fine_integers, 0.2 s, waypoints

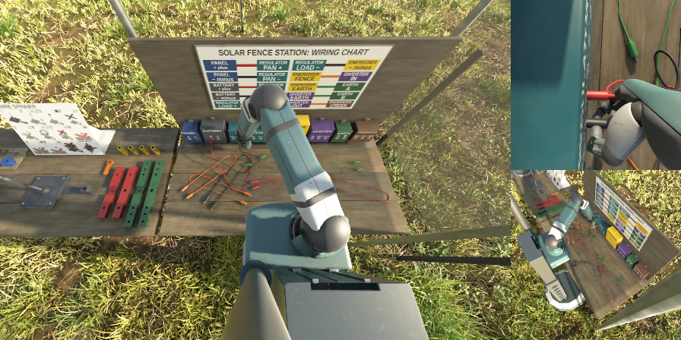R 601 270 66, 58 57 -58, -30 -52 -80, 0, tips 12 35 106, 19 56 108, 7 45 62. Base. Head 0 64. Camera -1 174 899, 44 0 -90, 0 -100 0
60102,27020,6626,-21354,7012,-5325,37,1228,3514,10616,1885,5560,10761,673,4541,6224,0,0,0,12,11159

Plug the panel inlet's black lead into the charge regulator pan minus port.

60697,27250,6823,-21350,6825,-5342,0,2088,5894,8973,2361,3264,9089,675,4539,6233,17,0,-1,12,11157
